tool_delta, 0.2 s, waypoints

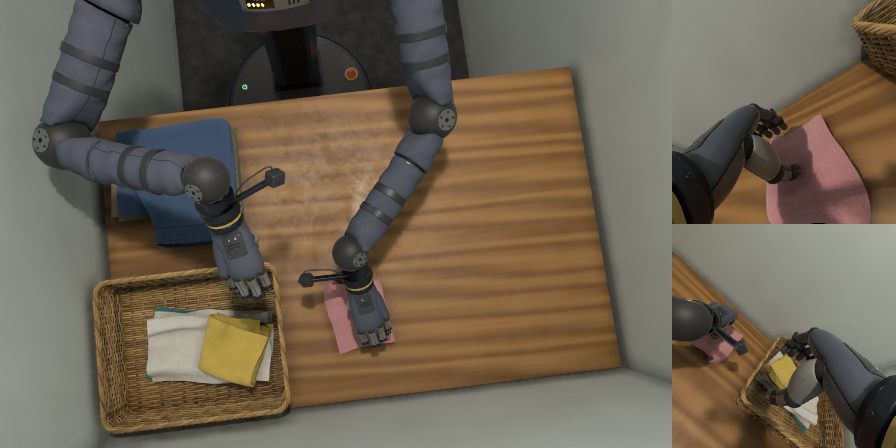R -140 907 8, 6 98 -19, 30 -20 -93, 65, tips 15 7 124, 21 87 125, 4 87 125, -13 88 121, -28 90 109. L 63 1121 -118, 9 96 -27, -28 29 92, 60, tips 15 -9 124, 21 -84 125, 4 -84 125, -13 -85 122, -28 -87 109. Base. Camera 1169, 0 100 10, 100 0 0

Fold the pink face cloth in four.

R500500500500500500499t500500500i500500500m500500500r500500500l500500500 L499502508499500500500t500500500i500499500m500501500r500500500l500500500 B500500500
